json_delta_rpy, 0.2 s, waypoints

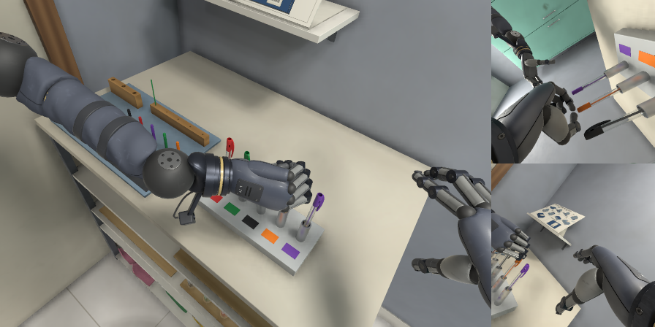R 536 -258 240, 54 49 -68, 51 45 73, 96, tips 15 -12 123, 21 106 124, 4 106 125, -13 107 122, -28 104 102. L 555 -75 180, 97 -15 -17, 15 99 -1, 0, tips 18 -35 106, 20 -53 108, 7 -43 70, -10 -41 62, -22 -40 57. Base. Camera 214 -182 553, 58 38 -72, 61 -79 8

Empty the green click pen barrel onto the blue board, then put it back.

{"right": {"position": {"x": 0.0, "y": 0.1, "z": 0.0}, "thumb": {"thumb_x": 0.0, "thumb_y": 0.1, "thumb_z": 0.0}, "index": {"index_x": 0.0, "index_y": -0.1, "index_z": 0.0}, "middle": {"middle_x": 0.0, "middle_y": -0.1, "middle_z": 0.0}, "ring": {"ring_x": 0.0, "ring_y": -0.1, "ring_z": 0.0}, "little": {"little_x": 0.0, "little_y": -0.1, "little_z": 0.0}}, "left": {"position": {"x": 0.0, "y": 0.0, "z": 0.1}, "grip": 0.06, "thumb": {"thumb_x": 0.0, "thumb_y": 3.3, "thumb_z": 0.0}, "index": {"index_x": -0.9, "index_y": -8.6, "index_z": 0.1}, "middle": {"middle_x": 0.0, "middle_y": 0.0, "middle_z": 2.4}, "ring": {"ring_x": 0.0, "ring_y": 0.0, "ring_z": 1.5}, "little": {"little_x": 0.0, "little_y": 0.0, "little_z": 1.6}}, "base": {"forward": 0.1, "left": 0.0, "turn_left": 0.0}}
